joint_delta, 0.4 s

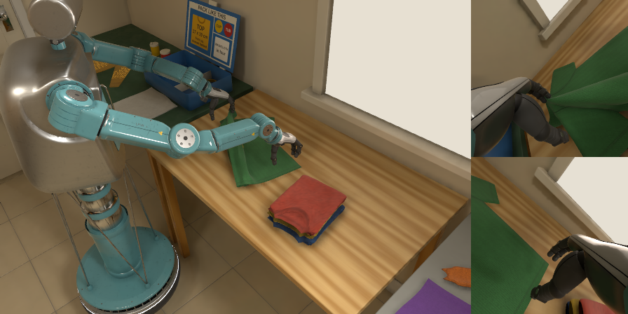R joints 63 14 -43 37 41 -46 3, 692 -224 62, 0 0 -100, 99 17 0, 72, tips 15 4 124, 21 91 125, 4 91 125. L joints 62 24 -74 87 23 -78 75, 569 117 86, -1 0 -100, -98 -20 1, 77, tips 15 -2 124, 21 -96 125, 4 -94 125. Torso joints 320. Base. Camera 196 -1210 989, 23 73 -64, 93 -35 -7

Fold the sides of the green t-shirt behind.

R502492501478503513491509t500495500i500504500m501504500 L516453501332514614434507t500504500i500497500m500498500 T499
